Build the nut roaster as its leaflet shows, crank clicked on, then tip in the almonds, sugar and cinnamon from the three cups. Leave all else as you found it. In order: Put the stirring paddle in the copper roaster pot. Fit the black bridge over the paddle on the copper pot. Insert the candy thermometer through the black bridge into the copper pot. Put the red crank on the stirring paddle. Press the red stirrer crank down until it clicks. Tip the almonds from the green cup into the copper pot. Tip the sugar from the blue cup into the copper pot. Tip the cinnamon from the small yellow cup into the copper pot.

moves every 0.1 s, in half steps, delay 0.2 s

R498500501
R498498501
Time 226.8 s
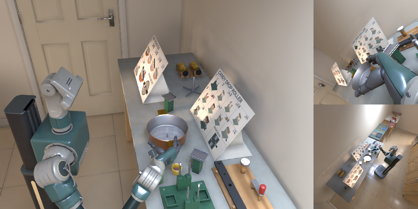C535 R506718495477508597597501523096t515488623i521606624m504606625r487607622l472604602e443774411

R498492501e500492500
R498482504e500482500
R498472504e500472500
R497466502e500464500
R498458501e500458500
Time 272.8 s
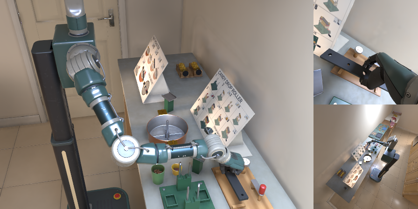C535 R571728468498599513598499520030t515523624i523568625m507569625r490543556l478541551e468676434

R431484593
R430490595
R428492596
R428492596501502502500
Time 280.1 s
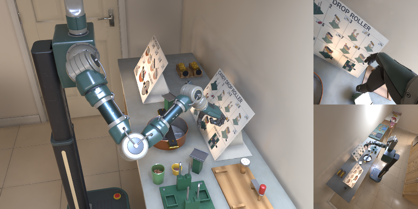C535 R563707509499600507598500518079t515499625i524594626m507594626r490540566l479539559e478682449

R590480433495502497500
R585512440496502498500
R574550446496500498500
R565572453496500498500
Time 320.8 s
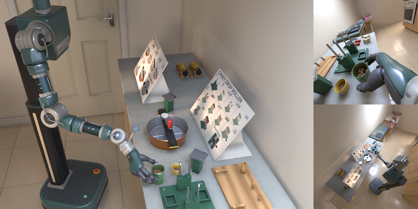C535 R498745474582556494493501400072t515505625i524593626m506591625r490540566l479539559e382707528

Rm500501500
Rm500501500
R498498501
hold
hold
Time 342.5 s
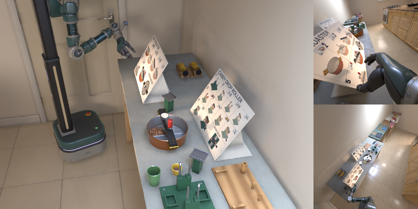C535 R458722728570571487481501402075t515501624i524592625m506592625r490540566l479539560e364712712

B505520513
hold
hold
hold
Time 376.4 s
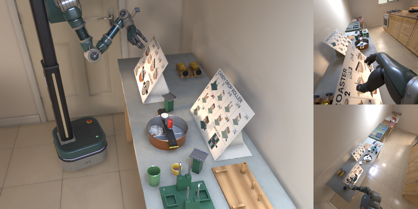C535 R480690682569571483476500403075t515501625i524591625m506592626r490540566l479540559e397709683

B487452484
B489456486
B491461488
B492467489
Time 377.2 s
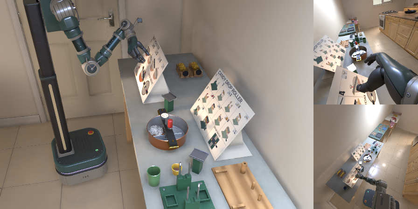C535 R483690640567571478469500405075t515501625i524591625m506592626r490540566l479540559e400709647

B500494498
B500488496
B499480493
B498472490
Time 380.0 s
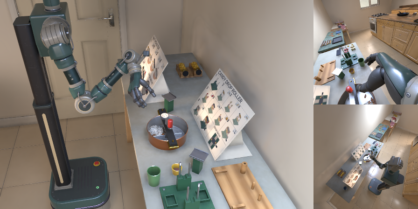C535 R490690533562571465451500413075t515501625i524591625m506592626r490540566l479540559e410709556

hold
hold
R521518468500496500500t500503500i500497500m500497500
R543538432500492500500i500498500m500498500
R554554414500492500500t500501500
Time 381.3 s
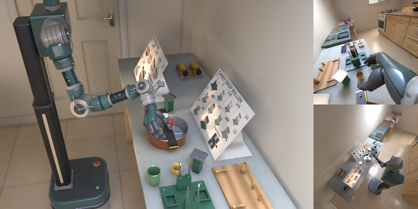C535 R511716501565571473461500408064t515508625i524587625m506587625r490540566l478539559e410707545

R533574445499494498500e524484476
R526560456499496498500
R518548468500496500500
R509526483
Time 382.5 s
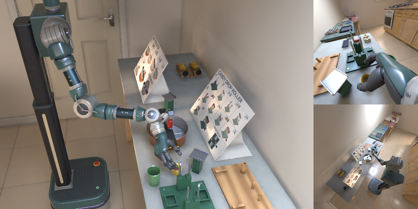C535 R521739485567571477467500406066t515506625i524587625m506587625r490540566l478539560e416703540

R497544502t500508500i500496500m500496500r500500498l501500498
R497536500t500499500i500499500m500499500r500500499l501500500
R498528501t500505500i500497500m500497500l500500499
R497522502t500497499i500502500m500502500r500500501l500500501
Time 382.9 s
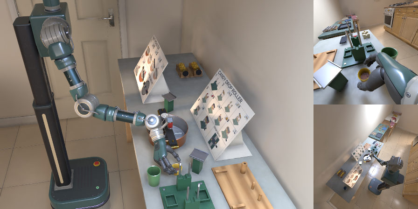C535 R521749486567571477467500406057t515511625i524583625m506583625r490540565l479539559e417703541

hold
R496504501t500497500
hold
hold
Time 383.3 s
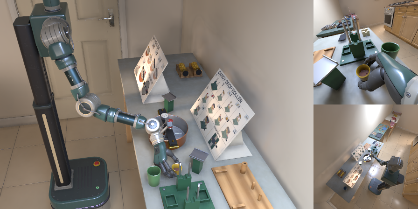C535 R521753486567571477467500406059t515510624i524584626m506584625r490540566l479539559e417703542

hold
hold
hold
R498496504
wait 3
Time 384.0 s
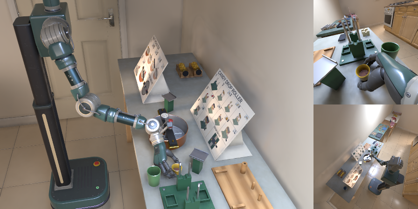C535 R521753486567571477467500406061t515509625i524584625m506584625r490540566l479539560e417703542

Rt500502500i500498500m500497500
Rt500504500i500495500m500495500
hold
Rt500504500i500495500m500495500
Rt500504500i500495500m500495500
Ri500495500m500495500
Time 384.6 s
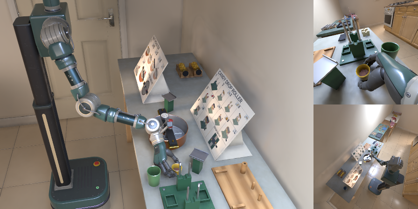C535 R521753486567571477467500406053t515512625i524580626m506580625r490540566l479539560e417703542

Rt500504500i500495500m500495500
Rt500504500i500495500m500495500
Rt500504500i500495500m500495500
Rt500505500i500499500m500495500
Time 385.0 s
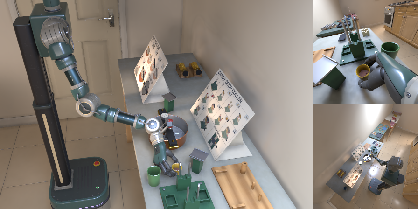C535 R521753486567571477467500406043t515516625i524574626m506574625r490540566l479539560e417703542

Rt500500499m500495500
Rt500506499i500497499m500499499
Rt501512498i499493499m500496499r500500498l500500498
Rt501520496i499491498m500494497r500500497l501500497
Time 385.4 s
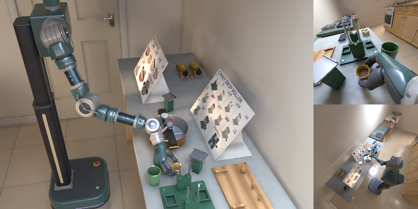C535 R521753486567571477467500406040t515516625i524573626m506570626r490540566l479539560e417703542

Ri499491498m500492497
Ri499490498r500500497l501501497
R498496501t502518497r500500497
R498488501l500500498
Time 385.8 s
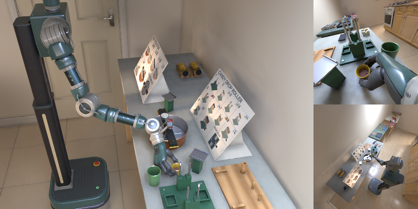C535 R521753486567571477467500406037t514519624i524572625m506570625r490540563l479539557e417703542

R498480501r500500497l500500498
R496468501
R496458501i499490498r500501497l500501498
R498452501e493498488
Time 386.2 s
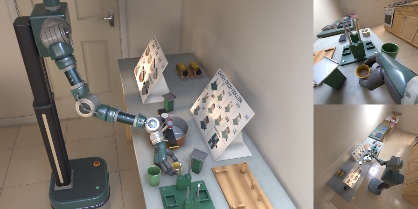C535 R521751486567571477467500406037t514519624i524572625m506570625r490540560l479540554e417703542

R498454501
R498470501r500501498l500501498
hold
hold
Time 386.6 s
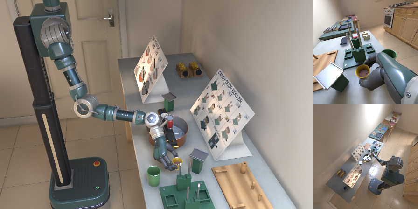C535 R520742486567571477467500406037t514519624i524572625m506570625r490541558l478541552e415703540

R484472531500478500500r499502499
R466448560500458500500
R453434576500446500500e395510458
R456436576501446502500e406496447
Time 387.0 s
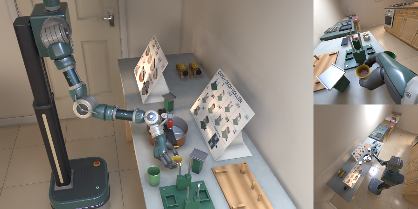C535 R519739490568571483476500403037t514519624i524572625m506570625r490542556l478542551e407705538

R461448580501444502500e416484439
R461464582501442502500e422476437
R459484584501442502500e425468435
R458502582503442500500
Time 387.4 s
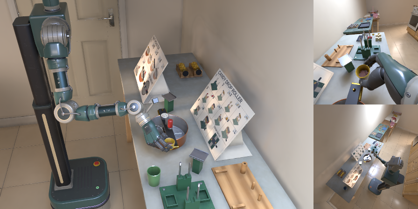C535 R511728506569572509512500401037t514519624i524572625m506570625r490543556l478542551e389703527

R458522582504442502500t503518497
R462532577501444502500
R471528559490454500500
R480518539476466496500
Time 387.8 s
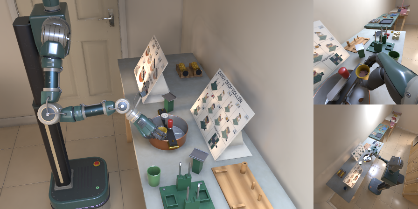C535 R502729523559572536550502413037t515519624i524572625m506570625r490543556l478542551e377696516

R490508523463478492500
R494502512453486489500e487514523
R498496507446490490500e491520530
R499494506444492491500
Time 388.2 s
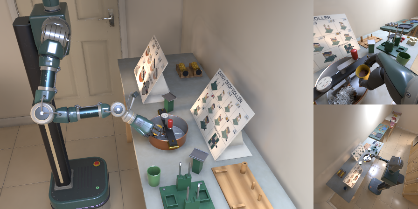C535 R499733530554577533567485427037t515519625i524572625m506570625r490543556l478542551e374696516

R500494510444494494500
R499494511446494497500
R498494507466496499500
R498498504486498498500e503500500
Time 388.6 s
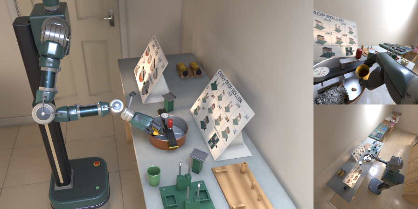C535 R499732531557582505569455443037t515519625i524572625m506570625r490543556l478542551e373700524

hold
hold
R498498501
hold
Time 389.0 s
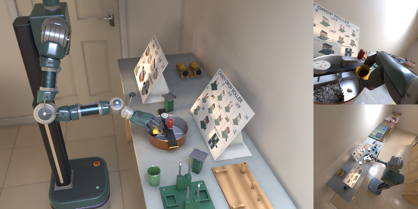C535 R499732531557582496570449449037t516519625i524572625m506570625r490543556l478542551e373701524

hold
R500492503480500503500
R504486505458500508500
R503482510446498510500
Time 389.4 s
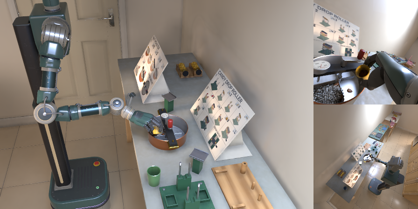C535 R499732531557582496570449449037t516519625i524572625m506570625r490543556l478542551e373701524

R500486513446498510500
R497490515446500510500
R498492517446502512500e525508508
R499492518448502516500
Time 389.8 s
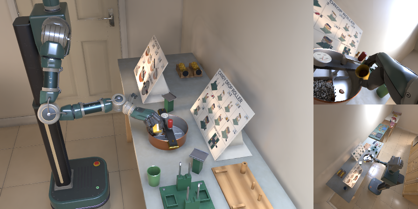C535 R500729531552579467574439470037t516519625i524572625m506570625r490543556l478542551e377703527

R500492516450502517500
R498496514458498515500
R497498512467492513500
R497498510472490512500
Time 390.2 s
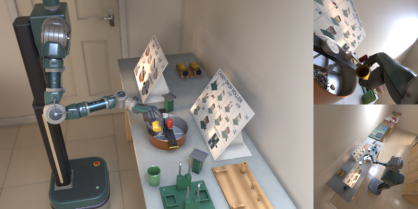C535 R499727533543567439580441491037t516519625i524572625m506570625r490543556l478542551e383704528

R499498508472490512500
R500498510470490511500
R499498511470490511500t501518496
R497498512472490512500
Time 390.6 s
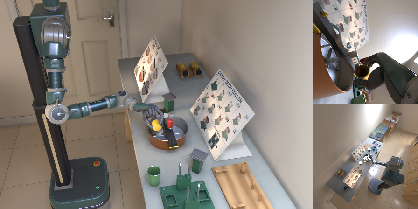C535 R499727535542557429585448508037t516519625i524572625m506570625r490543556l478542551e385703526

R497498510472492512500
R497500510472492512500
R497502510472492512500e513492487
R497502510472492512500
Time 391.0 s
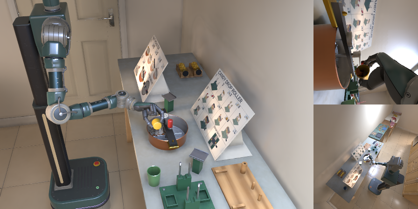C535 R499726536542545421588459523037t515519624i524572625m506570625r490543556l478542551e387702525

R496500508470492511500
R496500508469492512500
R496502508470492514500
R496506508472494512500
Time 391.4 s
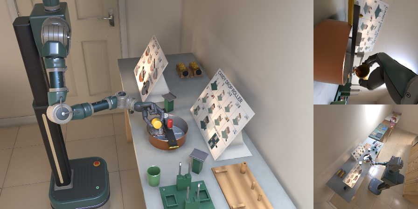C535 R499726537543532416589473535037t515519624i524572625m506570625r490543556l478542551e389701523

R495510509472494512500
R495512509472494512500
R495512507472494512500
R495508504481496508500
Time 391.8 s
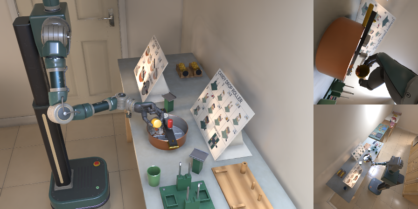C535 R499727539545518412589489544037t515519624i524572625m506570625r490543556l478542551e390701523

hold
R498500501
hold
hold
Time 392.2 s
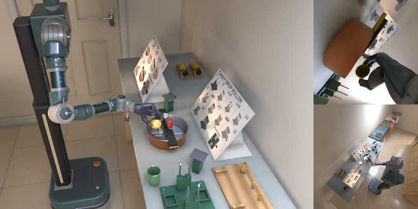C535 R499729539546510412589499546037t515519624i524572625m506570625r490543556l478542551e391701523

hold
hold
R499486496528506488500
R503476490555512476500
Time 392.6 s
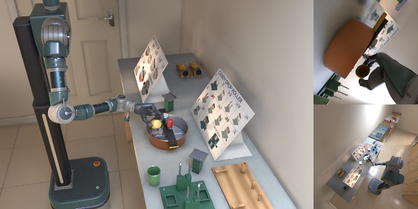C535 R499729539546511412589498546037t515519624i524572625m506570625r490543556l478542551e391701523

R502476486570516469500e484502502
R502486486570518469500t500518496m500493498e484504505
R499492483567520469500
R499496483567520469500
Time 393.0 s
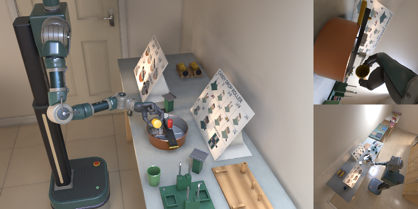C535 R499726537543536417589469533037t515519624i524572625m506570625r490543556l478542551e388701524

R496498483569520471500
R495502481570518472500
R497504480570510475500
R497506480571502477500e466490483
